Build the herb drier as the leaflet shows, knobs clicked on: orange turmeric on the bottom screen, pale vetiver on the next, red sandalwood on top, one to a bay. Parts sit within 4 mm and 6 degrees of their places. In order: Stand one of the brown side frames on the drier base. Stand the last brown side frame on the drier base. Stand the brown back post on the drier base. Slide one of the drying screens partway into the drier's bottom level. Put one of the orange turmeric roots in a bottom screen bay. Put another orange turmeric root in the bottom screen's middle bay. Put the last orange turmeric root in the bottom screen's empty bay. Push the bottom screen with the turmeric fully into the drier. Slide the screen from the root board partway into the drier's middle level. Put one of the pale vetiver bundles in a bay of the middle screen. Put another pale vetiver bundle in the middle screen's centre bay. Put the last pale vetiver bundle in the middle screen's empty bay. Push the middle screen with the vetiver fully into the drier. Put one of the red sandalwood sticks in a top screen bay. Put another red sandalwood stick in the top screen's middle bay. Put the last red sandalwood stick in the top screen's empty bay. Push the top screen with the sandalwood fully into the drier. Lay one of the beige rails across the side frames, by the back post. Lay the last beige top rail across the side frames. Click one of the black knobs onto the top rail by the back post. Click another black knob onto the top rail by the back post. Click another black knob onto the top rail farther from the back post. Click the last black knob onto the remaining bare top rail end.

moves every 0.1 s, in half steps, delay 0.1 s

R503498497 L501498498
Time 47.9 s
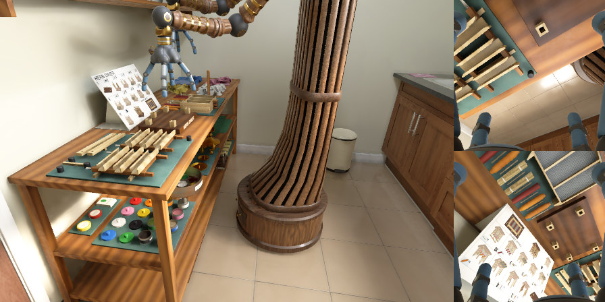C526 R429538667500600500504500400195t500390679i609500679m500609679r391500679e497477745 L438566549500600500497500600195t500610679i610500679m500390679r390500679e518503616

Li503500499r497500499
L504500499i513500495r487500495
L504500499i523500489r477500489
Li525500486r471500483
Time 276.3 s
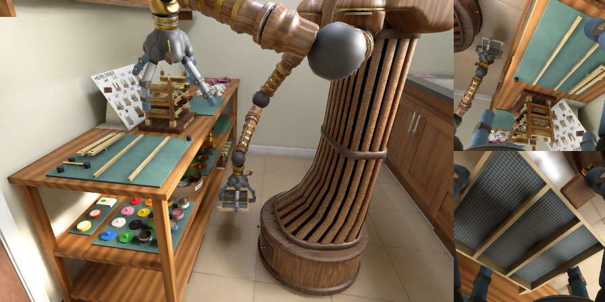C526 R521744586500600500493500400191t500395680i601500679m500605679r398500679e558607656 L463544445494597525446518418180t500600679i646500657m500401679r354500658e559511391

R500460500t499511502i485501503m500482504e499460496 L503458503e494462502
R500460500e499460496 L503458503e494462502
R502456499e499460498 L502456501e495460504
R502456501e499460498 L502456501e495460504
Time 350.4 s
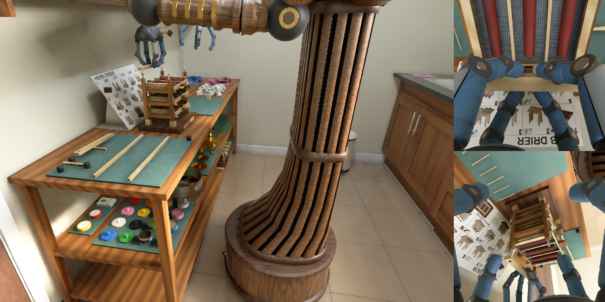C526 R461529658486597479518481403140t500420679i579500679m500579679r421500679e562500704 L411547594500600499555499417032t500526677i525502678m498474677r474498677e440489495

L501508498498500499500
L503508497t499493497i491491495r509509496
L503508497
L501506498502500501500
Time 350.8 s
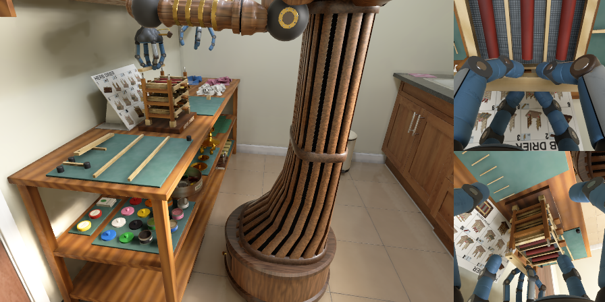C526 R461529658486597479518481403140t500420679i579500679m500579679r421500679e562500704 L411550594502600496556496417032t500526677i525502678m498474677r474498677e440490496

L501502498504500501500t499493497m509509496
L503502497506500498500t499493497
L503502497t499493497
L501502498504500499500t499493497e500502500
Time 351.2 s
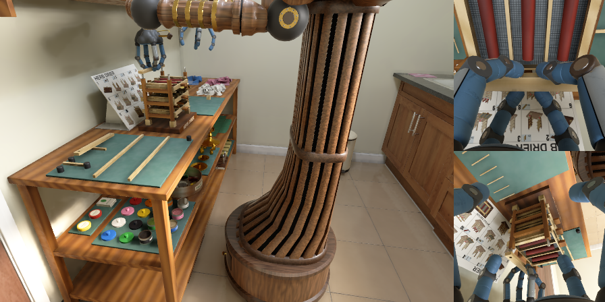C526 R461529658486597479518481403140t500420679i579500679m500579679r421500679e562500704 L411551594502600499556498417032t500526678i525501677m498474677r474498677e440492495

L501502498t499493496r510509495e501500502
L503500497t499493496e501500504
Lt499493496
Lt499493497
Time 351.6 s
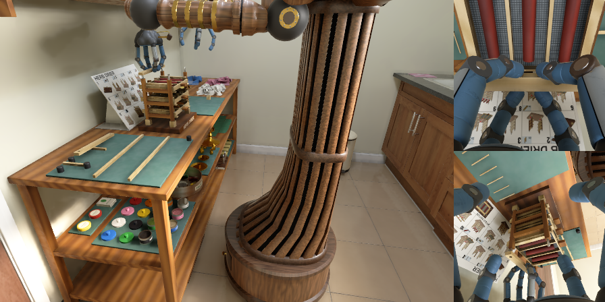C526 R461529658486597478518481403140t500420679i579500679m500579679r421500679e562500704 L411552594503600500556499417032t500526677i525501677m498474677r474498677e439492494

Lt499493497
L501498498t499493497
L501504498t499493497
L503510497t499493497
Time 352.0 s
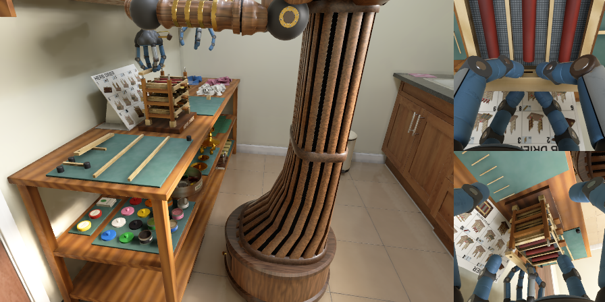C526 R461529658486597478518481403140t500420679i579500679m500579679r421500679e562500704 L411552594503600500556499417032t500526678i525501677m498474677r474498677e439491494

L503512495502500501500t499493497
L503512495t499493497
L503512497t499493497
L503512497t499493497
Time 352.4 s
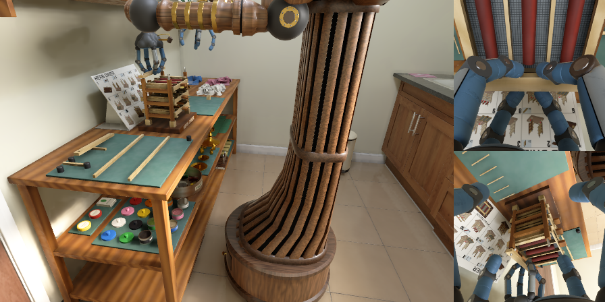C526 R461529657486597479518481403140t500420679i579500679m500579679r421500679e562500704 L411555594502600501556500417032t500526678i525501677m498474677r474498677e439493492

Lt499493496
L501502498t499493496
Lt499493497
Lt499493497
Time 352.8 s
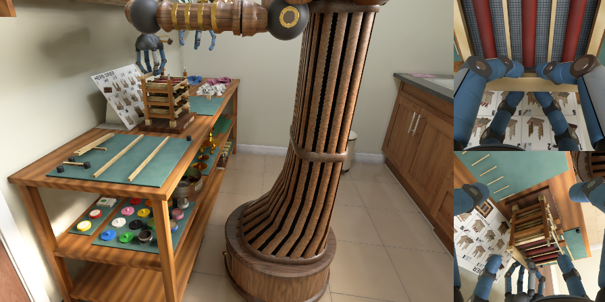C526 R461529658486597479518481403140t500420679i579500679m500579679r421500679e562500704 L411556594502600501556500417032t500526677i525501677m498474677r474498677e439495492

Lt499495498i493496497m504507497r507504497
Lt500498499i498498499m502503499r502502499
Lt500501500i501500500m500499500r499500500
Li502500500r499501500
Lt500502500i502499500m501498500r498501500
Lt500503500i503499500m501497500r498501500
Lt500505500i506499500m502494500r495501500
Lt500507500i508498501m502493501r493502501
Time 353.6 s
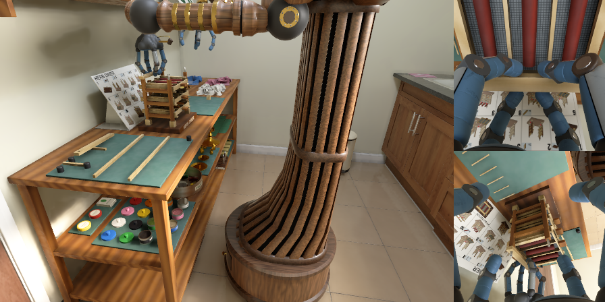C526 R461529658486597478518481403140t500420679i579500679m500579679r421500679e562500704 L411557594502600501556500417039t500529678i528502678m498471678r471498677e439495492

Lt500505501i506498501
Lm501497501
Lr499501501
L503496497
L501494498
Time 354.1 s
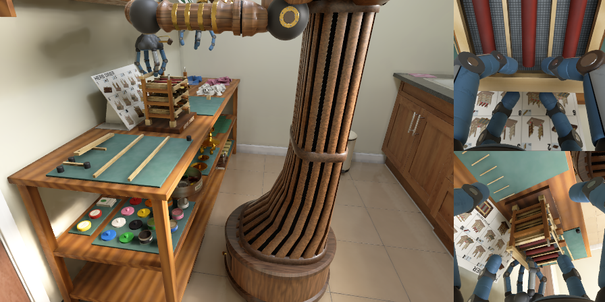C526 R461529658486597479518481403140t500420679i579500679m500579679r421500679e562500704 L411557594502600501556500417050t500535679i534500678m500465678r465500678e439495492

L501480498
L502466493
L502450479
L498444457e496470472
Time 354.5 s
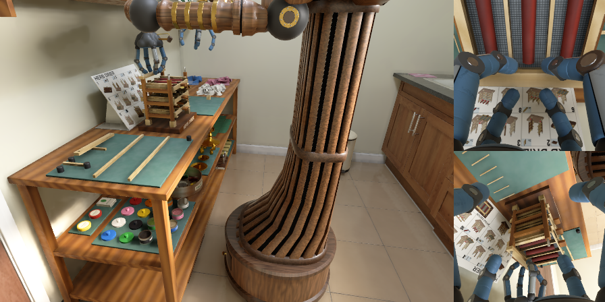C526 R461529658486597478518481403140t500420679i579500679m500579679r421500679e562500704 L411553593502600501556500417050t500535679i535500678m500465679r465500679e439493492

L494462427e494480440
L494486402e492494419
L490496391
L490498391
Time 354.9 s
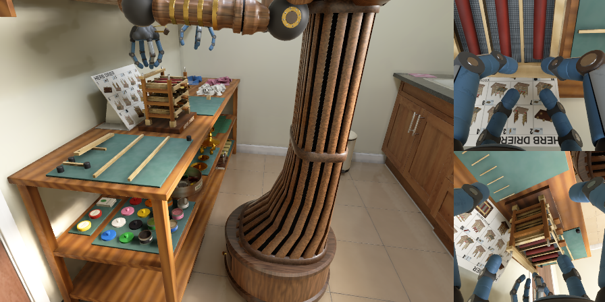C526 R461529658486597478518481403140t500420679i579500679m500579679r421500679e562500704 L409545579501600502556500417050t500535679i535500678m500465679r465500679e438489478

L491500393e503508414
L491500393498500499500e509504412
L489504393e513506413
L488512396e516512417
